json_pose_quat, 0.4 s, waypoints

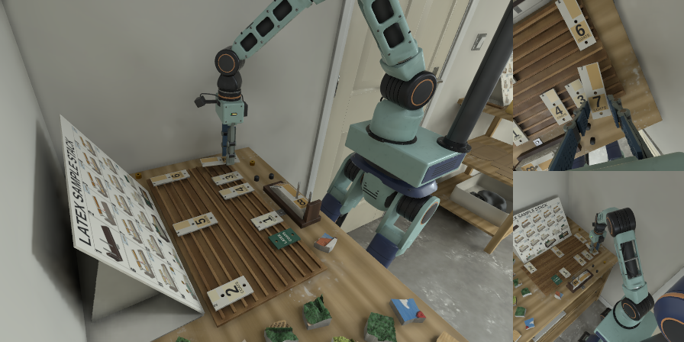R 468 -240 76, 1 0 -100, -22 -98 0, 41. Base. Camera 832 460 533, -47 -69 -55, -85 52 7
{"arm": {"position": [0.468, -0.240, 0.076], "rotation": [0.002, 0.994, -0.110, 0.003], "gripper": 0.041}, "base": [0.000, 0.000, 0.000]}

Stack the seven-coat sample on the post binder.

{"arm": {"position": [0.438, -0.154, 0.102], "rotation": [0.002, 0.943, -0.334, 0.002], "gripper": 0.032}}
